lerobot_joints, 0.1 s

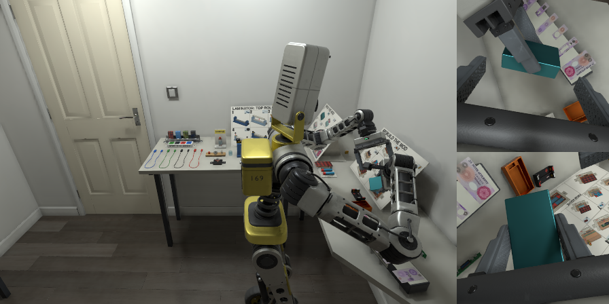R joints 65 28 -58 109 79 -75 79, 431 24 250, 13 62 -77, 9 77 63, 53. L joints 56 34 -32 114 -94 94 -71, 423 76 307, 13 -64 -76, -67 51 -54, 110. Torso joints 469. Base. Camera -112 -899 868, -6 89 -45, 100 4 -4
{"right_j1.pos": 64.7, "right_j2.pos": 28.4, "right_j3.pos": -57.8, "right_j4.pos": 108.8, "right_j5.pos": 78.8, "right_j6.pos": -75.3, "right_j7.pos": 78.6, "right_grip.pos": 49, "left_j1.pos": 55.6, "left_j2.pos": 34.4, "left_j3.pos": -31.6, "left_j4.pos": 114.2, "left_j5.pos": -93.7, "left_j6.pos": 94.0, "left_j7.pos": -70.9, "left_grip.pos": 100, "t1.pos": 469.3, "forward.pos": 0.0, "left.pos": 0.0, "turn_left.pos": 0.0}

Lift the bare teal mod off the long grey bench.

{"right_j1.pos": 64.6, "right_j2.pos": 28.5, "right_j3.pos": -57.7, "right_j4.pos": 109.0, "right_j5.pos": 78.7, "right_j6.pos": -75.2, "right_j7.pos": 78.8, "right_grip.pos": 39, "left_j1.pos": 56.1, "left_j2.pos": 33.8, "left_j3.pos": -32.4, "left_j4.pos": 113.7, "left_j5.pos": -94.1, "left_j6.pos": 94.3, "left_j7.pos": -71.7, "left_grip.pos": 100, "t1.pos": 469.4, "forward.pos": 0.0, "left.pos": 0.0, "turn_left.pos": 0.0}
